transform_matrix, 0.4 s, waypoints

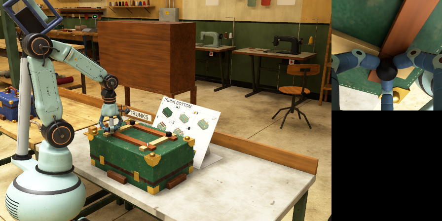R 215 -55 183, -1 0 -100, -100 10 1, 21, tips 0 -19 131, 16 9 132, -15 10 132. Base. Camera -726 -1255 774, 71 63 -31, 66 -75 -1
matrix: -0.099 -0.995 -0.006 0.215 -0.995 0.099 0.004 -0.055 -0.004 0.006 -1.000 0.183; gripper: 0.021; thumb: 0.000 -0.019 0.131; index: 0.016 0.009 0.132; middle: -0.015 0.010 0.132
base: 0.000 0.000 0.000

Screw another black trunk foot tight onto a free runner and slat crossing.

matrix: -0.076 -0.997 -0.006 0.217 -0.997 0.076 0.002 -0.055 -0.002 0.006 -1.000 0.184; gripper: 0.022; thumb: 0.000 -0.021 0.131; index: 0.018 0.009 0.132; middle: -0.017 0.010 0.132
